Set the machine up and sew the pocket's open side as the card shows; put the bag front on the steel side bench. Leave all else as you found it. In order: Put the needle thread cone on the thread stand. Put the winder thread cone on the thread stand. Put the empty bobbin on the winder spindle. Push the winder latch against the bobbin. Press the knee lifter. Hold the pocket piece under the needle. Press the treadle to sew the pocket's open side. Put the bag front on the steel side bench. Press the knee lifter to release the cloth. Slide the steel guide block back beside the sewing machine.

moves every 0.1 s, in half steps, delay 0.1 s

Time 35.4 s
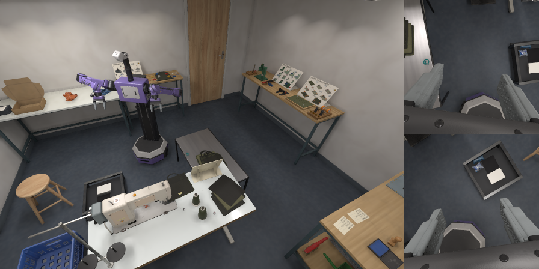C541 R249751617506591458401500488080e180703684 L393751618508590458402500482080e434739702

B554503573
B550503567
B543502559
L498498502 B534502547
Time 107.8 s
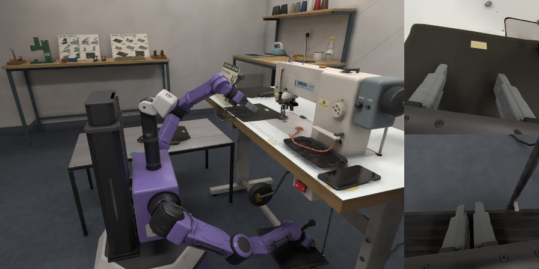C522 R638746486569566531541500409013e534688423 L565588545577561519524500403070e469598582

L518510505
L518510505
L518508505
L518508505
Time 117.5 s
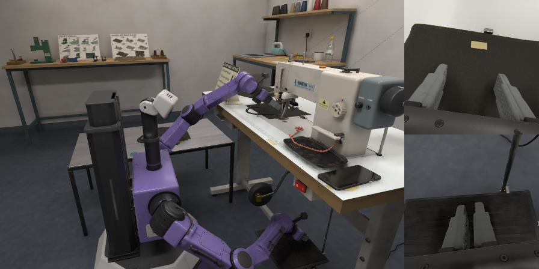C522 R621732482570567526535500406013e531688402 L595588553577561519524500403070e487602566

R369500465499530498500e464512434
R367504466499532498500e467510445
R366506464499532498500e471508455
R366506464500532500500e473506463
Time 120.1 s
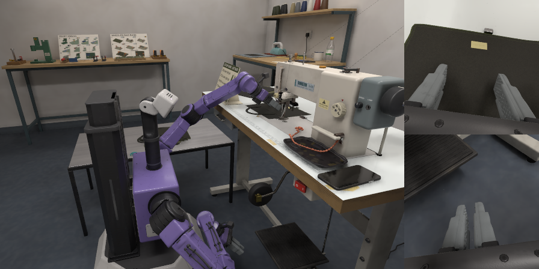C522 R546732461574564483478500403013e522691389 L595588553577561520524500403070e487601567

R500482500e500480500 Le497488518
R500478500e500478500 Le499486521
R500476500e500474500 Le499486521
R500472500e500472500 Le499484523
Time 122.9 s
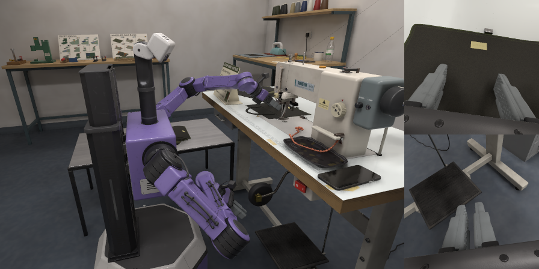C522 R546680461575564483478500403013e523641389 L595588553577561519524500403070e484569589

R500446500e500446500 Le504470511
R500446500e500446500 Le504470511
R500446500e500446500 Le503468510
R500448500e500446500 Le505470509
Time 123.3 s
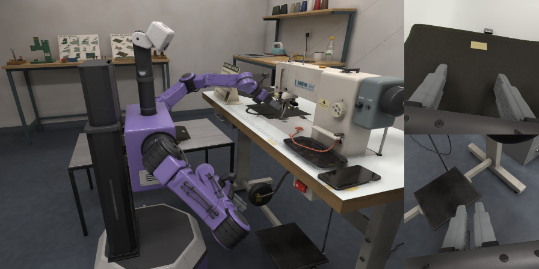C522 R546671461575564483478500403013e522632389 L595588553577561520524500403070e485564591

R500448500e500446500 Le505470509
R502448499e500446500 Le504470507
R502450499e500448500 Le504470507
R502452499e498450501 Le504472507
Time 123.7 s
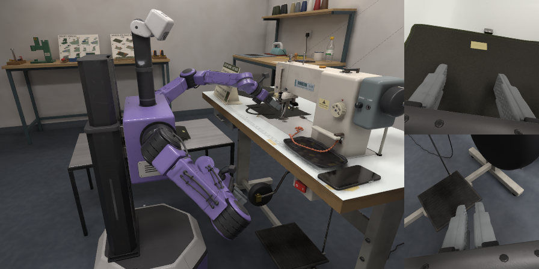C522 R546661461575564483478500403013e522621389 L595588553577561520524500403070e485557593

R501454502e498450501 Le506472506
R501456502e496450499 Le506470504
R501458502e496454499 Le506472504
R500462500e496458499 Le505476503
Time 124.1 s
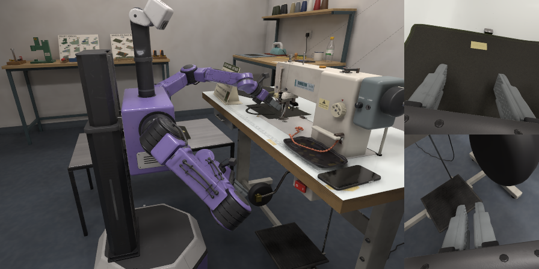C522 R546654461575564483478500403013e522615389 L595588553577561520524500403070e486553593

R500464500e498462501 Le505480503
R500468500e500466500 L503508501e505484503
R502470499e500470500 Le504486501
R502474499e500474500 Le504488501
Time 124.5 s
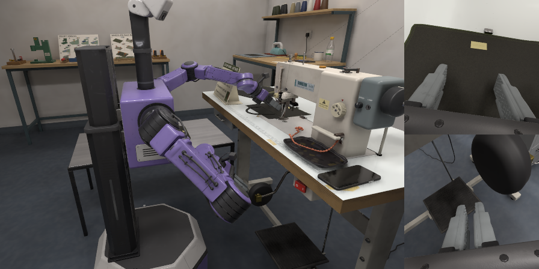C522 R545649461575564483477500403013e522608389 L595588553577561519524500403070e486549594

R503476501e500476500 Le504488501
R501480502e500480500
R501482502e501482502
R500486500e500486500
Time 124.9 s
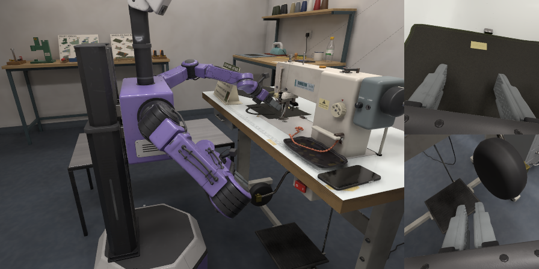C522 R546644461574564483478500403013e522603389 L595588553577561519524500403070e487546594

hold
R502494499
hold
hold
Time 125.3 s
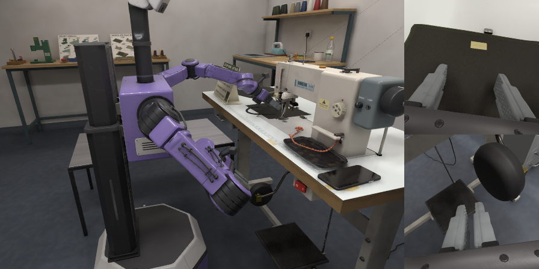C522 R546643461575564483478500403013e522602389 L595588553577561519524500403070e487545594

R506500481 L503508501497500509500
R511500463 L502508499494500519500
R516502444 L502508499494500525500
R518504439 L500508500494500525500
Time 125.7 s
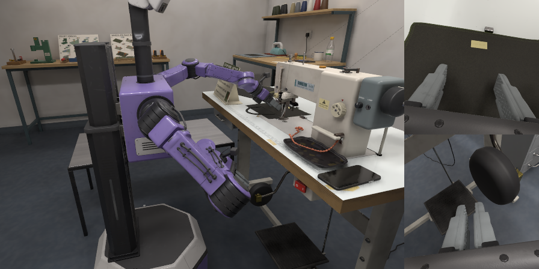C522 R547643458574564483478500403013e521601386 L595588553574565519524500403070e487545593

R519506441 L500506500494500519500
R517510444
R518510446
R517508448
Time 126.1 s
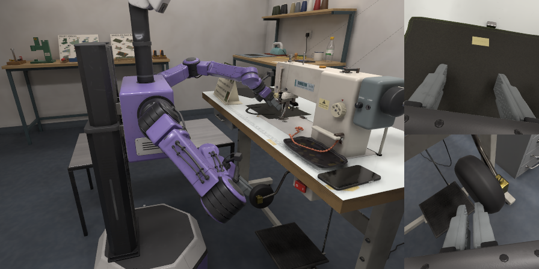C522 R549645450574565484479500402011e516597377 L595588554567572517524500403070e489543592

R514504460
L500506500501500502490
L497506509501500502490
R508496485 L496506514501500502490
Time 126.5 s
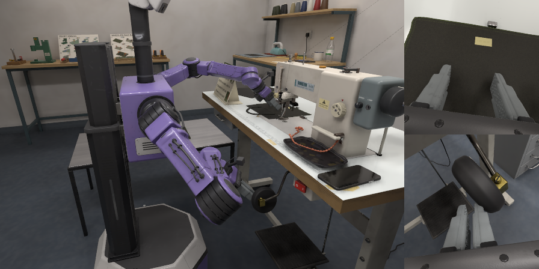C522 R550646446574566485480501402011e513594371 L595588554567572517524501403060e489543592

L496506514498500501490
R508496485497506497500 L499506509498500501490
L497506505498498501490
L499506503499498503490
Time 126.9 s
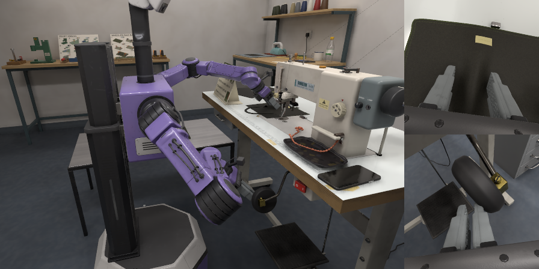C522 R550646445574566485479501402011e512594371 L594588556567572517524500403040e488543593

L498506501501498502490
L500506500501500502490
L500506500501500502490
L500506500501500502490
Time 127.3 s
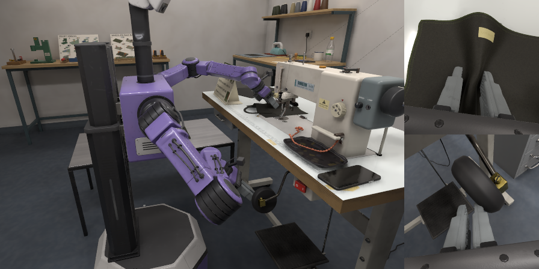C522 R550646445574566485479501402011e512594371 L594588556567572517525500403020e488543593

L500506500499500503490
L499506498501500502491
L499506498500500500494
L499506498500500500495
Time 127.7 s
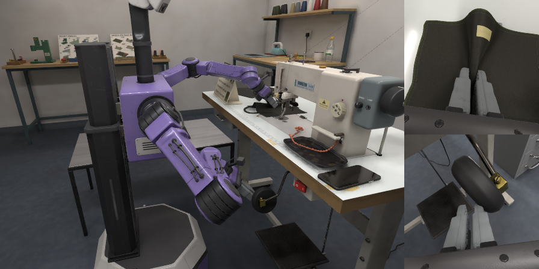C522 R550646445574566485479501402011e512594371 L594588556567573517525500403007e488543593

hold
hold
hold
hold
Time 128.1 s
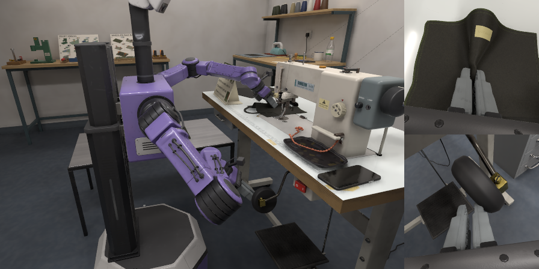C522 R550646445574566485479501402011e512594371 L594588556567572517525500403008e488543593

hold
L495482497
R507496489 L491454497
R503492501 L486420496
R499490515e512518525 L479396494
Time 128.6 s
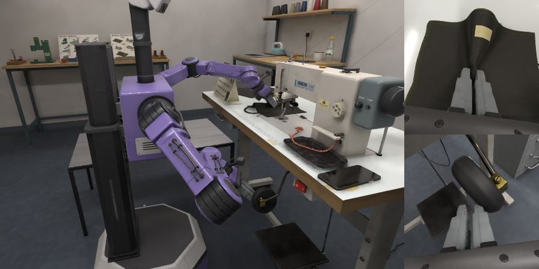C522 R550646445574566485479501402011e512594371 L594587556567573517525500403007e487542593

R495486529e518526536 L474388492
R493486538e525528544 L465388490501498502500
R490486547e533528555 L451390486
R488490552 L435396481499494503500
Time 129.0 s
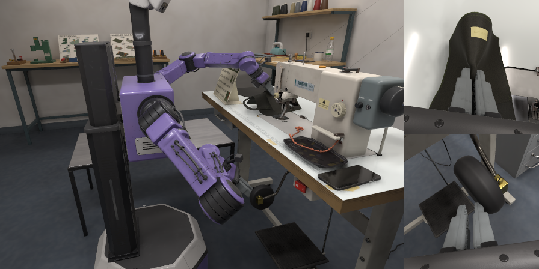C522 R549644450574566484478500402012e515597376 L590569555567573517525500403007e484535593

R486496555 L417408477499492503500
R486498555 L402420475499490504500
R490498541 L386432474499488504500
L377440471498486507500
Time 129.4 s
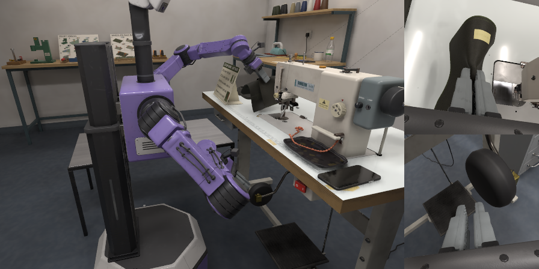C522 R546643460574564482477500403013e521602388 L576552551565574519528500404007e475525594

R498500507 L372446470497484505500
L369450471498480507500
L369456480499470504500
L372460487499462504500
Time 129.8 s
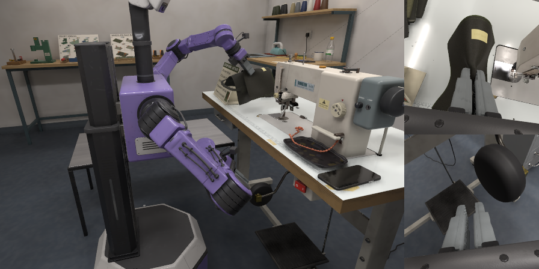C522 R546643462574564482477500403013e522602389 L558544547562575523536499407008e468521595

L381468497499454503500
L390474504499452503500
L399478508501450502500
L406480509501452502500
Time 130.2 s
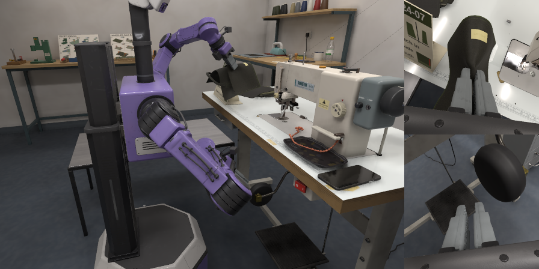C522 R546643462574564482477500403013e522602389 L538538545555576536555499417008e460514593

L420484507501458502500
L437488508499466503500
L461494504
hold
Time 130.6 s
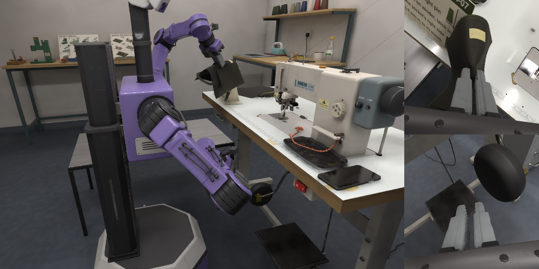C522 R546643462574564482477500403013e522602389 L523535547543576548575499434008e453508589

L494500502501496502500
hold
hold
hold
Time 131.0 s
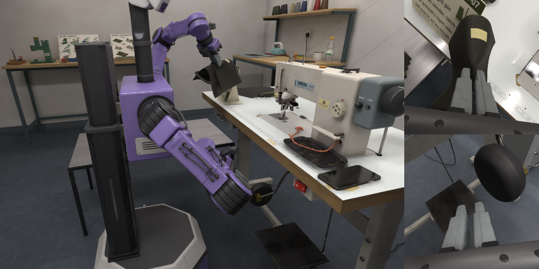C522 R546643462574564482477500403013e522602389 L522535547541577549577500436008e453507589

hold
hold
hold
B499500500
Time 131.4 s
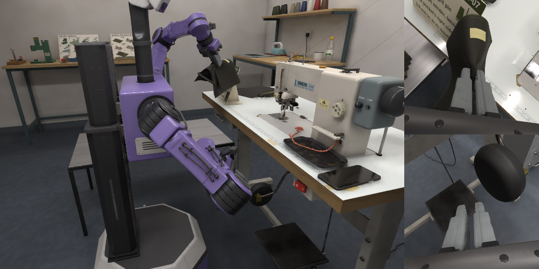C522 R546643462574564482477500403013e522602389 L522535547541577549577500436008e453507589

B498500500
B496500500
B495500500
B493500500
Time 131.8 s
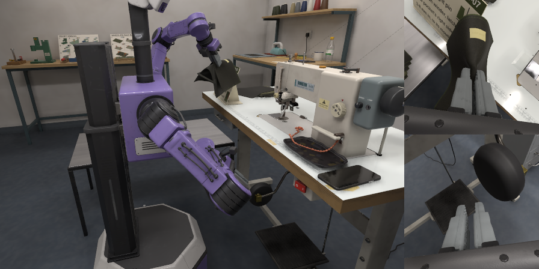C522 R545643461574564482477500403013e521602389 L521535547541577549577500436008e451507588

B492500500
B491500500
B490500500
B489500500
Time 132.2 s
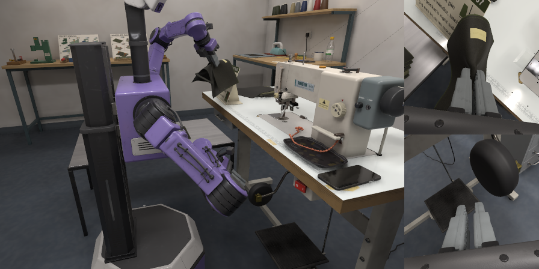C522 R542643461574564482477500403013e517602388 L518535546541577549577500436008e448507587

B489500500
B489500500
B489500500
B489500500
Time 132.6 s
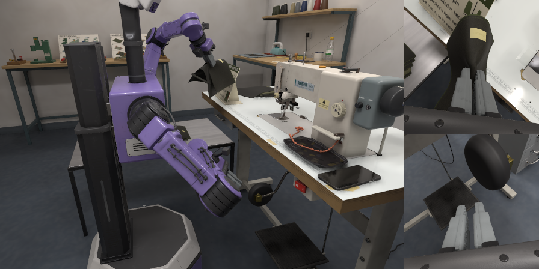C522 R538643459574564482477500403013e513602387 L513535545541577549577500436008e444507586

B489500500
B490500500
B491500499
B493500499
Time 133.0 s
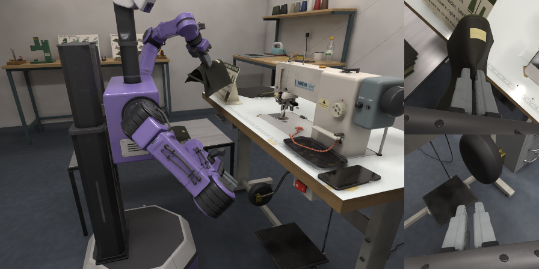C522 R534643458574564482477500403013e509602386 L509535544541577549577500436008e440507585

B494500500
B495500500
hold
B498500500
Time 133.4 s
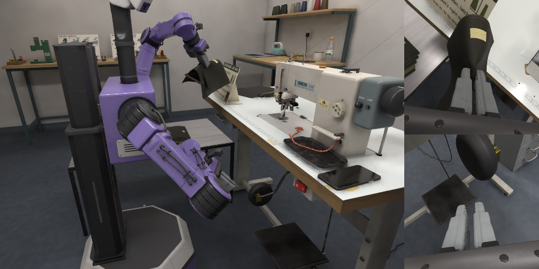C522 R531643458574564482477500403013e507602385 L507535543541577549577500436008e438507585

L502500499
B498500500
B497500500
B495500500
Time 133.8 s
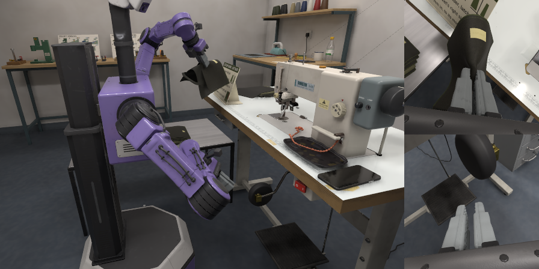C522 R531643458574564482477500403013e507602385 L507535543541577549577500436008e438507585

B493500500
B492500500
B491500500
B490500500
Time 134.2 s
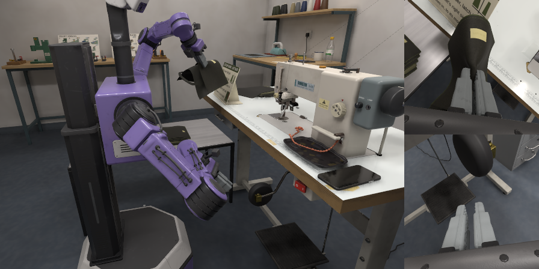C522 R529643457574564482477500403013e504602385 L505535543541577549577500436008e435507584

B489500500
B489500500
B489500500
B489500500
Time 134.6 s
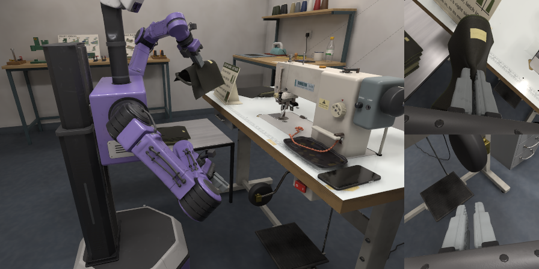C522 R524643456574564482477500403013e499602383 L500535541541577549577500436008e430507583

B489500500
B490500500
B490500500
B492500500
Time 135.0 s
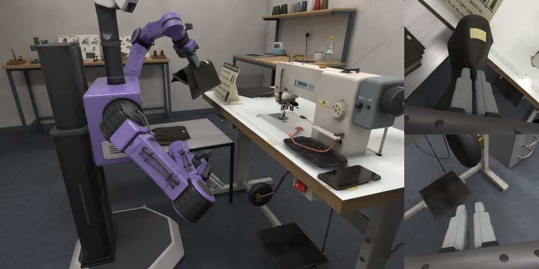C522 R520643455574564482477500403013e495602382 L496535540541577549577500436008e426507582

B493500500
B495500500
R500500500 B496500500
B497500500
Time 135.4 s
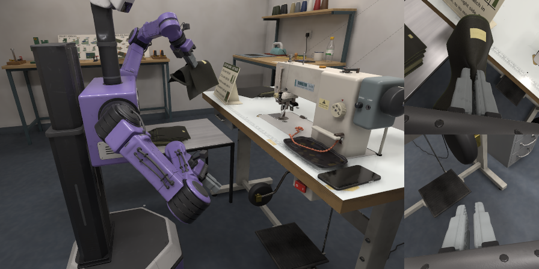C522 R518643454574564482477500403013e493602382 L494535540541577549577500436008e424507581

hold
B499500500
B498500500
B496500500
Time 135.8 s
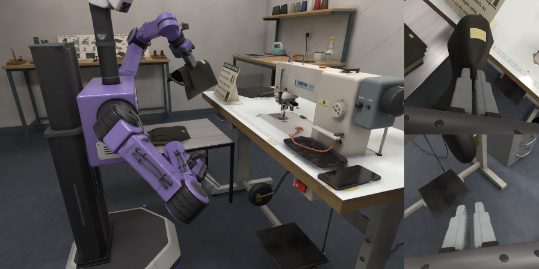C522 R517643454574564482477500403013e492602382 L493535539541577549577500436008e423507581

B494500500
B492500500
B491500500
B490500500
